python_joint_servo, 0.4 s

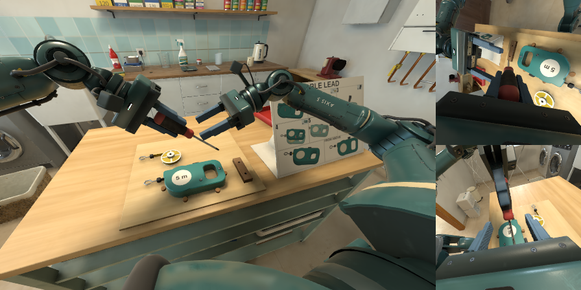R joints 73 66 -58 116 -51 53 -42, 427 -120 204, 15 90 -42, 99 -15 3, 70. L joints 104 29 -87 95 -52 58 -124, 435 -56 211, -9 -73 -67, 7 67 -74, 29. Torso joints 310. Base. Camera 109 -32 400, 73 -30 -62, -38 -93 0
right.servo_j([1.267, 1.151, -1.017, 2.019, -0.898, 0.923, -0.739])
right.gripper.move(0.070)
left.servo_j([1.806, 0.507, -1.512, 1.662, -0.903, 1.008, -2.167])
left.gripper.move(0.029)
torso.move(0.310)
base.move(0.000, 0.000, 0.000)

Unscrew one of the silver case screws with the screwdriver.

right.servo_j([1.097, 1.483, -0.976, 2.203, -0.766, 0.758, -0.864])
right.gripper.move(0.110)
left.servo_j([1.843, 0.416, -1.518, 1.589, -0.913, 1.108, -2.218])
left.gripper.move(0.000)
